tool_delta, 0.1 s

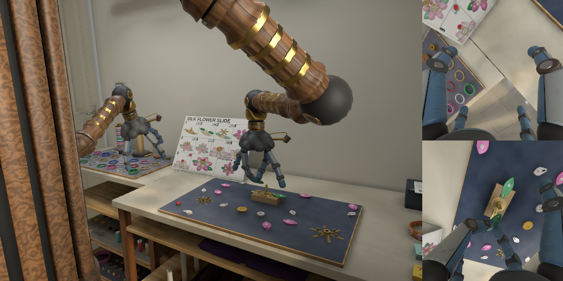R 158 371 1034, 0 100 -1, -83 0 -56, 5, tips 0 -10 179, 126 0 171, -1 15 179, -127 0 171. L -309 326 1263, 19 94 28, 83 0 -55, 195, tips 0 110 179, 110 0 179, 0 -110 179, -110 0 179. Base. Camera 470, -1 21 98, 100 4 0

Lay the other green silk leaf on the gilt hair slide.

R491505518499499478495t500504498i500500500m501494497r500500500 L500500500500500500500
